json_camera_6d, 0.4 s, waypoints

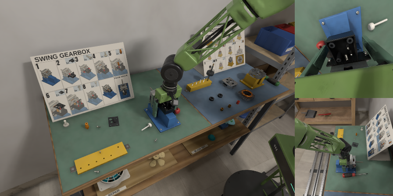R 84 61 875, -8 74 67, -87 27 -40, 104. Base. Camera 680, 8 -74 -67
{"arm": {"position": [0.084, 0.061, 0.875], "rotation": [0.479, 0.618, -0.623, -0.875, 0.274, -0.400], "gripper": 0.104}, "base": [0.000, 0.000, 0.000]}

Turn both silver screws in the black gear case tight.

{"arm": {"position": [0.089, 0.033, 0.852], "rotation": [0.480, 0.618, -0.622, -0.874, 0.275, -0.401], "gripper": 0.104}, "base": [0.000, 0.000, 0.000]}
